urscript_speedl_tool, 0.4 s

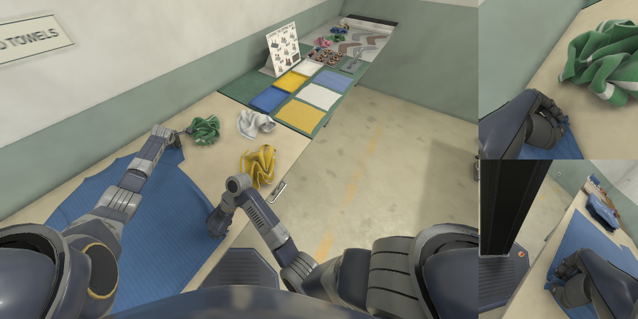R -63 668 137, 0 100 1, -65 0 -76, 1, tips 16 41 122, 21 57 124, 4 57 123, -12 56 122, -28 58 109. L -331 668 566, -1 100 1, 32 1 -95, 0, tips 16 -41 122, 21 -56 124, 4 -56 123, -12 -54 122, -28 -56 109. Base. Head 0 54. Camera 1482, 0 81 58, 100 0 0

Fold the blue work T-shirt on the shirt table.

speedl(in_tool([-0.001, 0.003, 0.003, 0.00, 0.00, 0.00]), a=5) # right
rq_move(255) # right
set_thumb([0.000, 0.000, 0.000]) # right
set_index([0.001, -0.002, -0.002]) # right
set_middle([0.000, -0.006, -0.001]) # right
set_ring([0.000, -0.002, 0.000]) # right
set_little([0.000, -0.002, 0.000]) # right
speedl(in_tool([0.001, -0.001, 0.001, 0.00, 0.00, 0.00]), a=5) # left
rq_move(255) # left
set_thumb([0.001, -0.005, -0.002]) # left
set_index([-0.002, 0.008, -0.002]) # left
set_middle([0.002, 0.007, 0.001]) # left
set_ring([0.000, 0.009, 0.000]) # left
set_little([-0.001, 0.007, 0.000]) # left
set_base([0.000, 0.000, 0.000])
set_head([0.00, 0.00])
